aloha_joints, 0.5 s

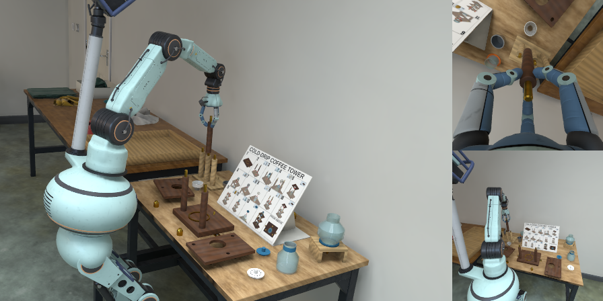R joints -22 25 82 -4 64 -64, 501 197 320, 1 0 -100, 5 100 0, 20, tips 0 -17 145, 16 9 145, -15 9 146. Torso joints 248. Base. Camera -547 -1575 839, 52 80 -30, 85 -52 9
[-0.376, 0.431, 1.431, -0.066, 1.121, -1.121, 0.14, 0.000, -0.017, 0.145, 0.016, 0.009, 0.145, -0.015, 0.009, 0.146, 0.248, 0.000, 0.000, 0.000]

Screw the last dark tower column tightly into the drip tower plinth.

[-0.178, 0.238, 1.901, -0.041, 0.842, -1.890, 0.17, 0.000, 0.012, 0.125, -0.020, -0.013, 0.113, 0.021, -0.012, 0.113, 0.248, 0.000, 0.000, 0.000]
